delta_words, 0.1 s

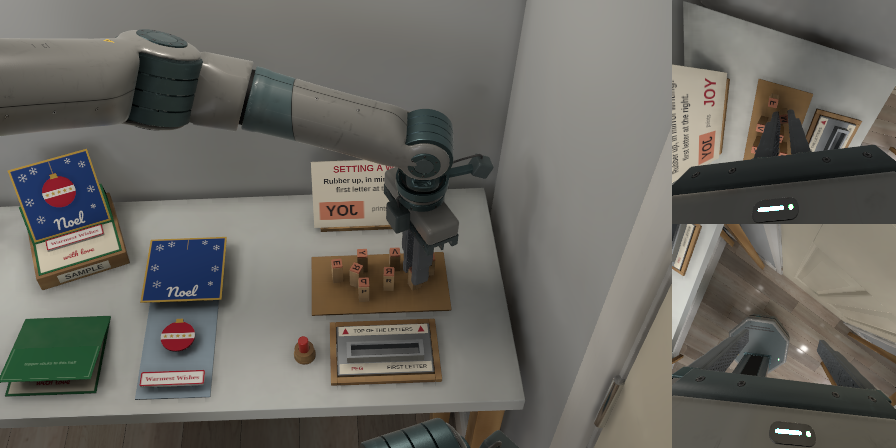R 35 779 217, 0 100 0, 46 0 -89, 128. L 86 964 731, 0 100 0, 42 0 -91, 15. Base. Camera 1007, -3 76 65, 100 3 0

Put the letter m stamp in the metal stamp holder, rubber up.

R right 0 L up 4 tipaway 0 close 6 B500500500
